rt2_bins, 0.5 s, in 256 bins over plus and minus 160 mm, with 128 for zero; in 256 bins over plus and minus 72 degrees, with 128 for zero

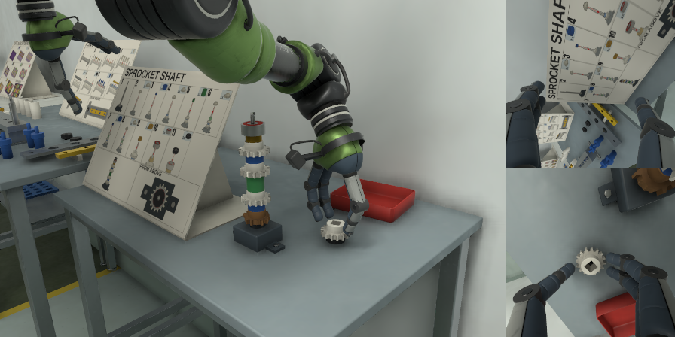R 416 -282 45, 3 1 -100, 53 85 2, 45, tips 0 -32 145, 12 31 146, -12 31 147. L 404 220 263, 69 0 -72, -72 0 -69, 126, tips 0 75 145, 12 -74 147, -12 -74 147. Base. Camera -205 -493 350, 82 48 -32, 49 -87 -4

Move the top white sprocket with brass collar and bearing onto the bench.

0 119 148 206 128 129 152 160 128 128 128 128 128 128 128 128 128 128 128 128 128 128 128 0 128 128 128 128 128 128 128 128 128 128 128 128
